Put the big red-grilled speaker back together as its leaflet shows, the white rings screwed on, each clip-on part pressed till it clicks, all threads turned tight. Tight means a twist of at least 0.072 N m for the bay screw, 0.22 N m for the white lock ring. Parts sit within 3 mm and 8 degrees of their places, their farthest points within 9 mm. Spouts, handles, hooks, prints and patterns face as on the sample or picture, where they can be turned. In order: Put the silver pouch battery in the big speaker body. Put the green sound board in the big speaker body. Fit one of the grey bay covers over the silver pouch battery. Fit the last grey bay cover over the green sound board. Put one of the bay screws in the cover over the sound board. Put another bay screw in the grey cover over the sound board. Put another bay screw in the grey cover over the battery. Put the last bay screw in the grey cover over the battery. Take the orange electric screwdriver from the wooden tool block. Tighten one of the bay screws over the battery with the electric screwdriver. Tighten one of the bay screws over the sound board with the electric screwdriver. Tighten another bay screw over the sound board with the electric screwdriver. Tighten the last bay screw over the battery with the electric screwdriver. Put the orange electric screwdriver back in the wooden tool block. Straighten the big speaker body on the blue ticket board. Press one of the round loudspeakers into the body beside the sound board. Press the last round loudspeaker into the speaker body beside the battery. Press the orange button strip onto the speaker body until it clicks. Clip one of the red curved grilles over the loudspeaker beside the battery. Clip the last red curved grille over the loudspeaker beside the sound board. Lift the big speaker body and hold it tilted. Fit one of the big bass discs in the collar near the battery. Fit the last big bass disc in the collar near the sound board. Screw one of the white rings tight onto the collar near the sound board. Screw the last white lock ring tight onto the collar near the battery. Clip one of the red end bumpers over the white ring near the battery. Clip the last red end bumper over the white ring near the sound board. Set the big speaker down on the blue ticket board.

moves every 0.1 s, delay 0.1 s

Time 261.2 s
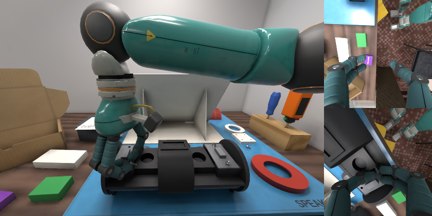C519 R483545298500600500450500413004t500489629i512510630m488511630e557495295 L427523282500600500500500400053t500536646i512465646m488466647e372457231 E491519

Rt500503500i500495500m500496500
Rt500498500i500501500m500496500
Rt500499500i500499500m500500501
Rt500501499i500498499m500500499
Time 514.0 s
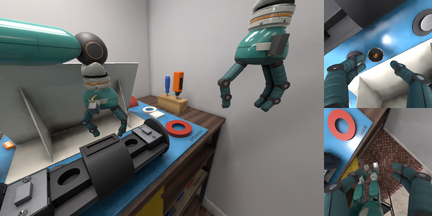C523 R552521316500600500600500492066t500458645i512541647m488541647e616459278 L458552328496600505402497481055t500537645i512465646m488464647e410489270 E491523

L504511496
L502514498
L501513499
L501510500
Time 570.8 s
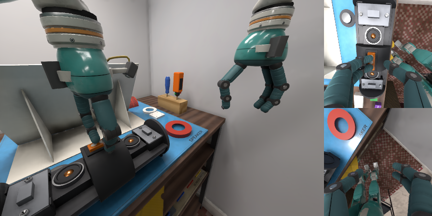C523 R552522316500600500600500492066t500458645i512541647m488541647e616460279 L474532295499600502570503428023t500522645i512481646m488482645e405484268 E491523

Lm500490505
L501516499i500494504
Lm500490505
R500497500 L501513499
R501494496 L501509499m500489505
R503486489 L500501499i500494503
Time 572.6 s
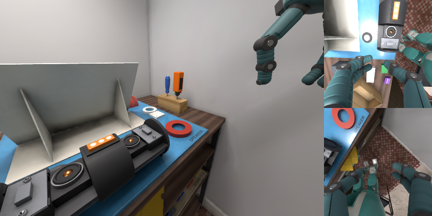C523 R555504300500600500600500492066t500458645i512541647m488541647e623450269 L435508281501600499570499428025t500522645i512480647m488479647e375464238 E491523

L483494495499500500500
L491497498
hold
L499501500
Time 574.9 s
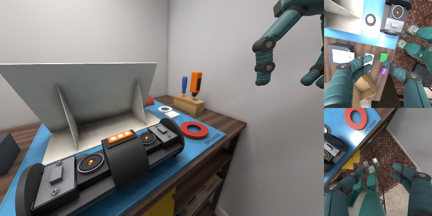C523 R555504300500600500600500492066t500458645i512541647m488541647e623450271 L426504279502600498570498428025t500522645i512480647m488479647e372461227 E491523

B498483563
B499482567
B499481571
B498480574
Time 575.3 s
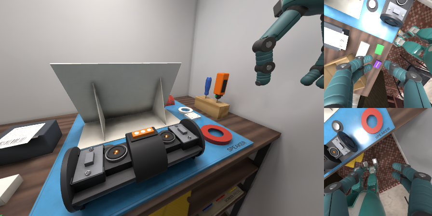C523 R555504300500600500600500492066t500458645i512541647m488541647e622450272 L426504279502600499570498428025t500522645i512480647m488479647e372461226 E491523

B498479577
B498478579
B498478582
B498478582
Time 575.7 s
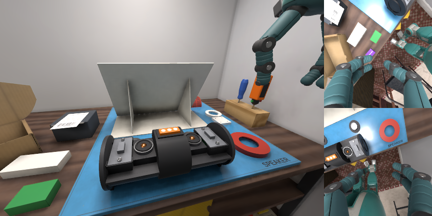C523 R555504300500600500600500492066t500458645i512541647m488541647e622450273 L426504279502600499570498428025t500522645i512480647m488479647e372461226 E491523

B499477583
B499477583
B498478581
B498479580
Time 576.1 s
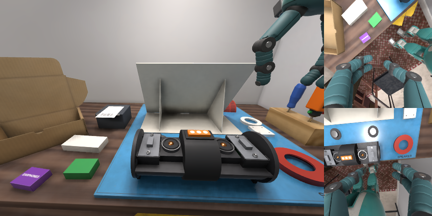C523 R555504300500600500600500492066t500458645i512541647m488541647e622450273 L426504279502600499570498428025t500522645i512480647m488479647e372461226 E491523

B498479578
B498479575
B499480572
B499482568
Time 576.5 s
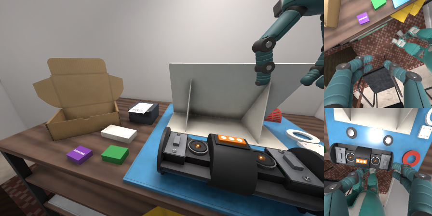C523 R555504300500600500600500492066t500458645i512541647m488541647e622450272 L426504279502600499570498428025t500522645i512480647m488479647e372461226 E491523

B498483564
B498484559
B499485554
B499487549
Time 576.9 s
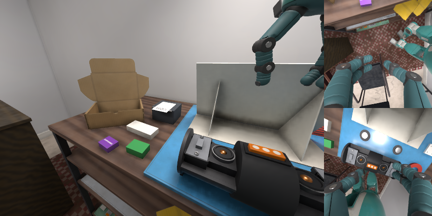C523 R555504300500600500600500492066t500458645i512541647m488541647e623450272 L426504279502600499570498428025t500522645i512480647m488479647e372461227 E491523

B499489542
B499490536
B499492529
B499494522
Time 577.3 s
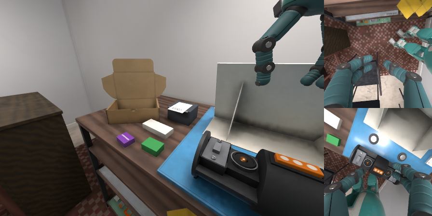C523 R555504300500600500600500492066t500458645i512541647m488541647e623450270 L426504279502600498570498428025t500522645i512480647m488479647e371461229 E491523

B499496516
B499498509
hold
hold
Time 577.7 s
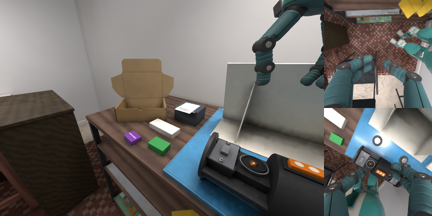C523 R555504300500600500600500492066t500458645i512541647m488541647e623450269 L426504279502600498570498428025t500522645i512480647m488479647e371461230 E491523

hold
hold
R500496500500503500500t500508500i500492500m500493500
R500491500500508500500t500512500i500488500m500488500
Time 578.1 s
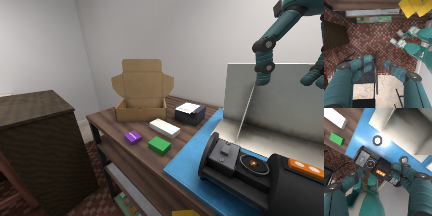C523 R555504300500600500600500490063t500459645i512539647m488540647e623450269 L426504279502600498570498428025t500522645i512480647m488479647e371461230 E491523

R500483500500514500500t500512500i500488500m500488500
R501476501500521500500t500512500i500488500m500488500
R506473504500529499500t500502500i500499500m500499500
R512475507500534499500t500509498i500493498m500492498
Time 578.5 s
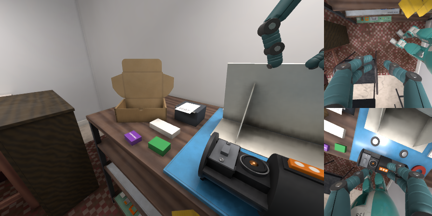C523 R556494301500600500592500460036t500473645i512526647m488527647e623446268 L426504279502600498570498428025t500522645i512480647m488479647e371461230 E491523

R521484513500536500500t500503500i500496500m500496500
R529492519500536500500t500504500i500495500m500495500
R534497522500536500500t500503500i500498500m500497500
R536499523500537499500t500516494i500488496m500487496
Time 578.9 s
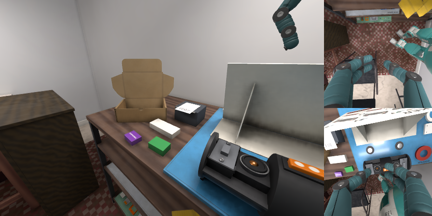C523 R568489308500600500557500418028t500477645i512522646m488522646e626445263 L426504279502600498570498428025t500522645i512480647m488479647e371461230 E491523

R536500523500537499500t500503499i500497499m500497499
R536501523500537499500t500510497i500491498m500491498e505499492
R537500523500537499500t500492503i500505502m500506502e503497494
R536499524501536500500t500493503i500505502
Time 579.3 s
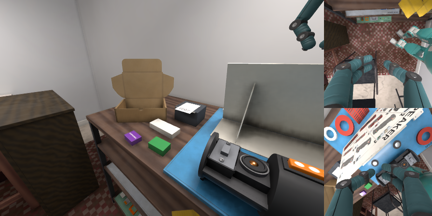C523 R585489318500600499503499400012t500486642i512515645m488515645e628445260 L426504279502600498570498428025t500522645i512480647m488479647e371461230 E491523

R536501524501537500500
R537502524500536499500
R538509524500533499500
R538518525500528499500
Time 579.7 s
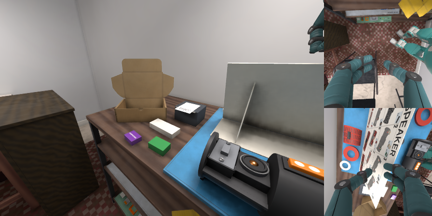C523 R601491329499600499451499413025t500478645i512521646m488521646e628446261 L426504279502600498570498428025t500522645i512480647m488479647e371461230 E491523

R535529523500517499500
R531538520501507500500
R529543519501502500500
R528544518
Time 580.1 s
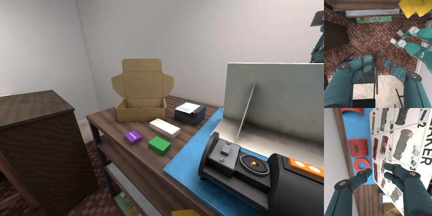C523 R616506338499600499437499422025t500478645i512521646m488521646e627452265 L426504279502600498570498428025t500522645i512480647m488479647e371461230 E491523

R527545518
R527545518
R528544518
R527542518
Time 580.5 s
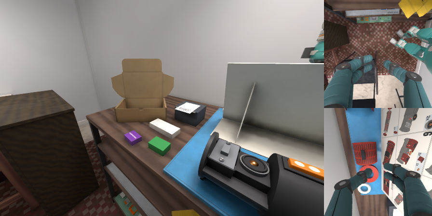C523 R628526346500600499437499422025t500478645i512521646m488521646e623462272 L426504279502600498570498428025t500522645i512480647m488479647e371461230 E491523

R523537516
R518530513
R513520509
R508512505
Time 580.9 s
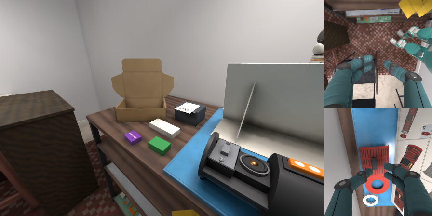C523 R636539351500600499437499422025t500478645i512521646m488521646e616471280 L426504279502600498570498428025t500522645i512480647m488479647e371461230 E491523

R504505502
R501502501
hold
hold
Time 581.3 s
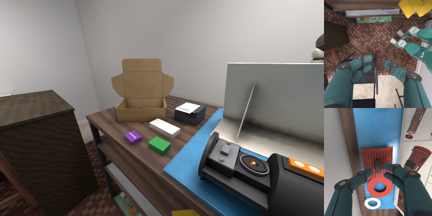C523 R638541352500600499437500422025t500478645i512521646m488521646e611474283 L426504279502600498570498428025t500522645i512480647m488479647e371461230 E491523

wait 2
R500499500
hold
R500499500
hold
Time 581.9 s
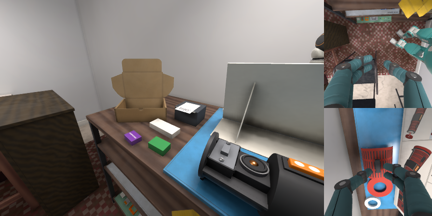C523 R638541352500600499437500422025t500478645i512521646m488521646e612474283 L426504279502600498570498428025t500522645i512480647m488479647e371461230 E491523

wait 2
R500504500
R500509501
R500513501
R500513500
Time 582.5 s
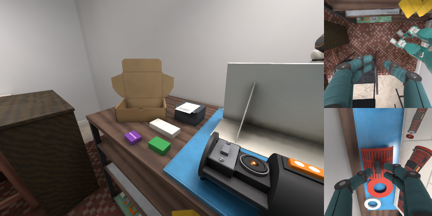C523 R638543352500600499437500422025t500478645i512521646m488521646e610475284 L426504279502600498570498428025t500522645i512480647m488479647e371461230 E491523

R500512500
R500509500501500500500
R500505500
hold
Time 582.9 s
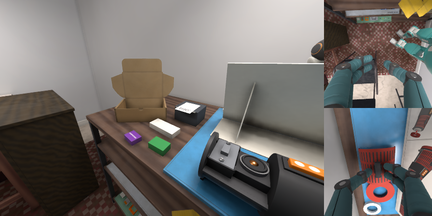C523 R638548352500600500437500422025t500478645i512521646m488521646e609478284 L426504279502600498570498428025t500522645i512480647m488479647e371461230 E491523

hold
hold
R500501500
hold
R500501500
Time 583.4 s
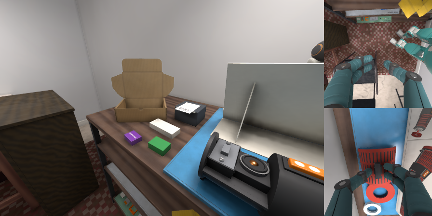C523 R638548352500600500437500422025t500478645i512521646m488521646e610478284 L426504279502600498570498428025t500522645i512480647m488479647e371461230 E491523

R500501500
R500501500
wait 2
Rt500505500i500495500m500496500
hold
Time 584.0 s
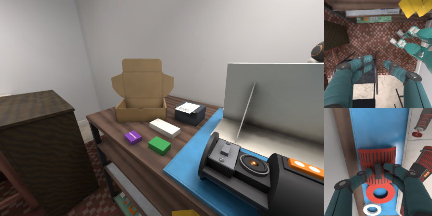C523 R638548352500600500437500422025t500478645i512521646m488521646e609478284 L426504279502600498570498428025t500522645i512480647m488479647e371461230 E491523

Rt500505500m500496500
Rt500505500i500495500m500496500
Rt500505500i500495500m500496500
R500502500t500506500i500494500m500496501
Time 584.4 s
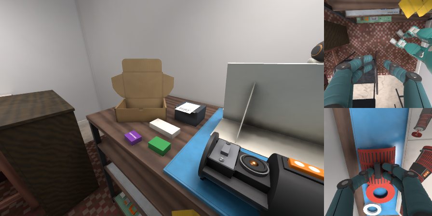C523 R638548352500600500437500422017t500483646i512518647m488516646e609478284 L426504279502600498570498428025t500522645i512480647m488479647e371461230 E491523

Rt500506499i500493499m500495500
Rt500501499i500492499m500495500
R500502500i500492499m500494500
Rm500493499
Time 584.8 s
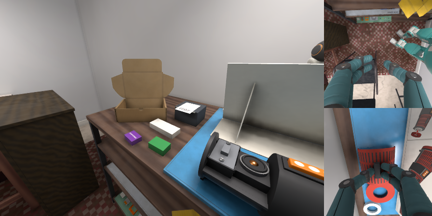C523 R638548352500600500437500422013t500483646i512514648m488513647e610478284 L426505279502600498570498428025t500522645i512480647m488479647e371461230 E491523

Ri500492499m500493499
R501502501i500492499m500493499
R501501501i500496499m500497499
Rt500509496i500492496m500494497
Rt500515494i500488494m500490495
Rt500519492i500486493m500487494
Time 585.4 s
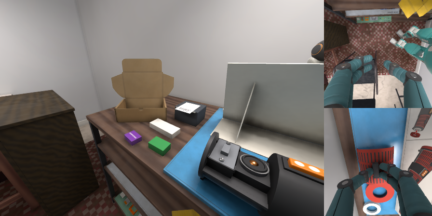C523 R638548352500600500437500422011t500482646i512510647m488510647e610478284 L426504279502600498570498428025t500522645i512480647m488479647e371461230 E491523

Ri500489496
Rt500517493
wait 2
R501496500
R501488500
